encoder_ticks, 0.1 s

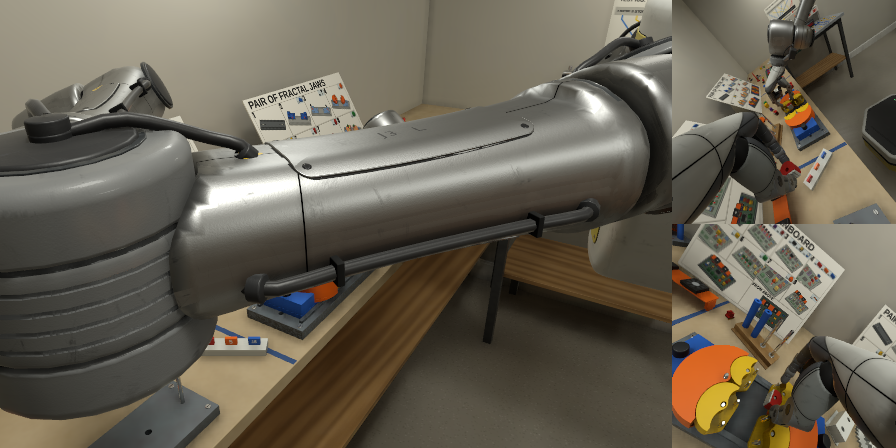R joints 44 30 -63 121 16 -99 80, 567 -45 83, 1 0 -100, 100 -2 1, 21, tips 14 25 134, 16 77 136, 7 47 79, -11 43 71. L joints 60 74 -58 108 114 -60 -46, 589 274 183, 0 -1 -100, -9 100 -1, 8, tips 16 -33 134, 17 -65 136, 7 -48 68, -11 -46 61. Torso joints 734. Base. Camera 115 663 533, 46 -76 -45, -86 -52 0
2547,2394,1326,3424,2227,925,2963,21,14,25,134,16,77,136,7,47,79,-11,43,71,2733,2892,1390,3277,3350,1363,1527,8,16,-33,134,17,-65,136,7,-48,68,-11,-46,61,734,0,0,2048

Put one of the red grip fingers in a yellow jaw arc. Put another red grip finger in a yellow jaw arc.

2558,2406,1347,3452,2253,905,2949,21,14,25,134,16,77,136,7,47,80,-11,43,71,2733,2892,1390,3277,3350,1363,1528,0,15,-41,132,18,-58,134,7,-48,69,-11,-45,61,734,0,0,2048
